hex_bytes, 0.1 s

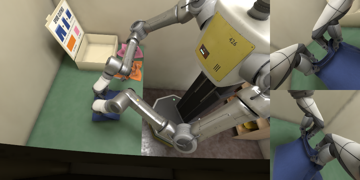R -178 751 381, -7 99 -7, -72 -10 -69, 0, tips 17 40 135, 27 55 136, 2 53 136, -11 50 131. L -174 749 292, -10 99 2, 97 11 -22, 0, tips 17 -39 135, 26 -54 136, 2 -52 135, -11 -49 131. Base. Camera 1654, 3 87 50, 100 -3 0

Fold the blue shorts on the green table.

7ED8158268177FC7F7FFF8008008008008008008008008008008008007F57E581C7EB80280CFFB800800800800800800800800800800800800800800800
